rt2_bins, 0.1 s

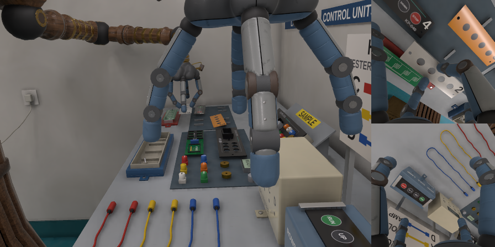R 712 -393 253, 0 0 -100, 0 100 0, 195, tips 0 -110 179, 109 0 179, 0 109 179, -109 0 179. L 552 540 76, 1 0 -100, 100 3 1, 31, tips 0 24 179, 135 0 167, 0 -27 179, -133 0 167. Base. Camera 675 -718 351, -10 96 -28, 99 8 -7

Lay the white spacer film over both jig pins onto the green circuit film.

0 128 128 128 128 128 128 0 128 128 128 128 128 128 128 128 128 128 128 128 113 140 127 128 128 128 233 128 128 128 128 128 128 128 128 128 128 128 128 128 128 128
